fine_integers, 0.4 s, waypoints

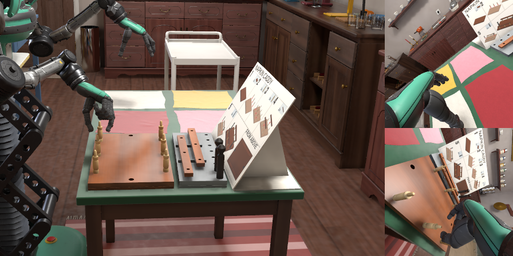R 299 -220 871, 0 -50 -87, 100 0 0, 20, tips 15 23 124, 15 72 125, 6 44 74, -9 40 66, -21 39 60. L 417 263 991, 1 0 -100, -100 0 -1, 96, tips 15 12 123, 21 -106 124, 4 -106 125, -13 -107 122, -28 -104 102. Base. Camera 385 -1682 1406, 12 93 -34, 99 -12 3
29880,-21958,87132,19306,19231,-5173,2026,1534,2262,12417,1487,7211,12534,610,4365,7405,-943,4019,6560,-2136,3888,5980,41684,26255,99148,-22194,22218,-119,9600,1503,1199,12308,2111,-10566,12423,402,-10620,12530,-1254,-10691,12154,-2814,-10436,10223,0,0,0

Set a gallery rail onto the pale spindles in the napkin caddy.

45066,-24436,89126,21550,21394,-1610,1999,1566,2271,12418,1524,7216,12482,600,4383,7436,-945,4030,6560,-2120,3887,5990,41717,26245,99130,-22204,22223,-130,9600,1502,1198,12309,2111,-10566,12424,402,-10620,12530,-1255,-10691,12154,-2815,-10436,10223,-4,-8,0
